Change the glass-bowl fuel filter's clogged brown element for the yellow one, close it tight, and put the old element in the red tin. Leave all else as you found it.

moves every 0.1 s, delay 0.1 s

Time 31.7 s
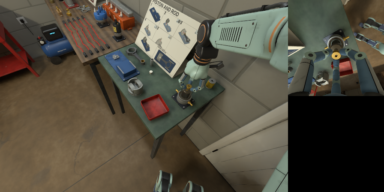C556 R548619344500600500459500409024t500480646i518510647m483511647e550521264

hold
hold
Ri501501500m498500500
R500500499500512500500t500498500
R500500499500534500500i501502500
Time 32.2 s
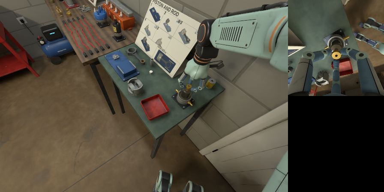C556 R548619344500600500453500412028t500478646i520511646m481511646e550521264

R500500500500550500500t500498501
R500500500500554500500i501501500m499501500
R500500500500554500500
R500500500500555500500
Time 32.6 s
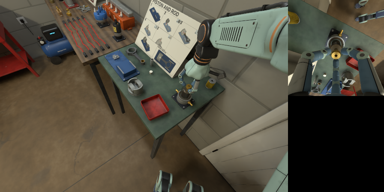C556 R548619344500600500404500471031t500476647i521512646m480512646e550521264

R500500500500555500500
R500500500500554500500
R500500500500555500500
R500500500500556500500
